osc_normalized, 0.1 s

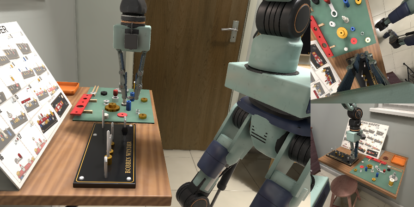R 406 -154 904, -1 -1 -100, -88 47 0, 21. Base. Camera 689 492 1137, -46 -81 -35, -88 47 7

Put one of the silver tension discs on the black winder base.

[0.061, 0.093, -0.020, 0.001, -0.003, 0.023, 0.76, 0.000, 0.000, 0.000]
